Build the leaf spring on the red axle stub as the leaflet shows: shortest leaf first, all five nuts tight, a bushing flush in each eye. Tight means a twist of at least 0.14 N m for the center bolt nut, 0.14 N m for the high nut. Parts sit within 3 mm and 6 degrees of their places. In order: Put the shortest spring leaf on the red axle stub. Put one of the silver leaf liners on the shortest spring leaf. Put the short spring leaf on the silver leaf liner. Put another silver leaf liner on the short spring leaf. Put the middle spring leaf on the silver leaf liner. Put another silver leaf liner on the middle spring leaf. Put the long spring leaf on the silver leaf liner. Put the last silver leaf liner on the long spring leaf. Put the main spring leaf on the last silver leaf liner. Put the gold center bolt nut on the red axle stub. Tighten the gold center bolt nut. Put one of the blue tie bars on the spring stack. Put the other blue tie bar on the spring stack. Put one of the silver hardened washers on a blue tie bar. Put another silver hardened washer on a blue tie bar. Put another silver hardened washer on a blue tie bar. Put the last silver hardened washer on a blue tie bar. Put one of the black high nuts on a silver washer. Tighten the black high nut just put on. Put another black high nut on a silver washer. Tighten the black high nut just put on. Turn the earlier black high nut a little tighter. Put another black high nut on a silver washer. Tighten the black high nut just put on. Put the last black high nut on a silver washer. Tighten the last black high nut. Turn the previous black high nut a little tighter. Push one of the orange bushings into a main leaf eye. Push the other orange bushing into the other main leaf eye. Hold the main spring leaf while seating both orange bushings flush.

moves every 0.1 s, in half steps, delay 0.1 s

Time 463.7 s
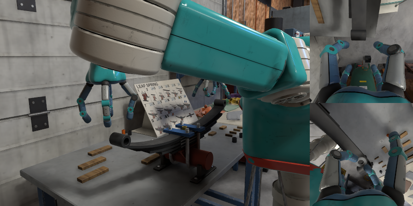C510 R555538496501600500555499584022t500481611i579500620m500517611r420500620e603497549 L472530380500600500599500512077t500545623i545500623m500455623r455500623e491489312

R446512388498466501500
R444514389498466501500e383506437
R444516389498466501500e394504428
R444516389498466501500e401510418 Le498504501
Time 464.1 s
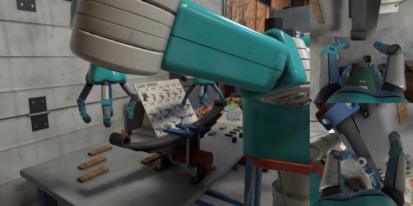C510 R544542474501600500534500594022t500481611i579500620m500517611r420500620e582499539 L472530380500600500599500512077t500545623i545500623m500455623r455500623e491489312

R445514390498468501500 L502496499
R447514392500468503500
R450516397498468501500
R457512412498474501500
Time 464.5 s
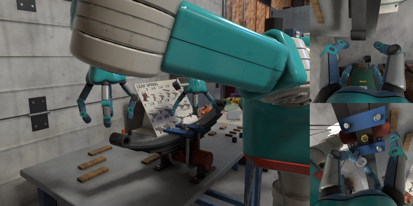C510 R532546450501600500510500600022t500481611i579500620m500517611r420500620e562500519 L472530380500600500599500512077t500545623i545500623m500455623r455500623e491490312

R466508433500480503500
R479504456501486502500
R488500474500492500500
R496498488498496501500
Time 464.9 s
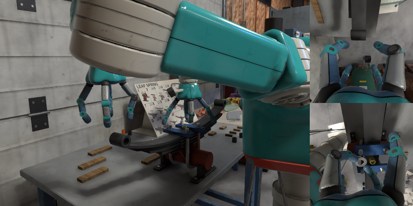C510 R525549436501600501495499600022t500481611i579500620m500517611r420500620e553501502 L472530380500600500599500512077t500545623i545500623m500455623r455500623e491490312

hold
hold
hold
hold
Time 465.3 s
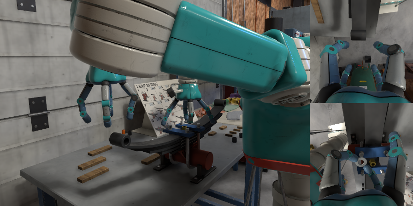C510 R525549436500600500495500600022t500481611i579500620m500517611r420500620e553501502 L472530380500600500599500512077t500545623i545500623m500455623r455500623e491490312

hold
hold
R496506495
R491516492
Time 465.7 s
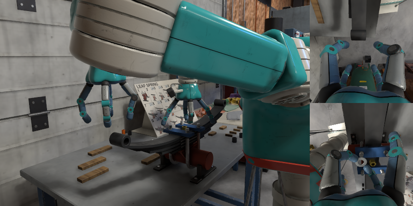C510 R524549436500600500495500600022t500481611i579500620m500517611r420500620e553501502 L472530380500600500599500512077t500545623i545500623m500455623r455500623e491490312

R495516494
R500510497
R502506499
R502502499
